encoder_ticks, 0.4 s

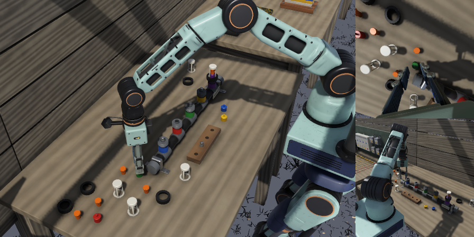R joints -29 54 18 77 -18 52 7, 487 386 59, 0 1 -100, 71 -71 0, 37. Torso joints 416. Base. Camera -97 1059 1004, 41 -64 -65, -85 -53 -1
1718,2657,2254,2927,1840,2637,2123,37,416,0,0,2048

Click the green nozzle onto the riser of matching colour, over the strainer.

1717,2665,2251,2927,1839,2629,2125,37,416,0,0,2048
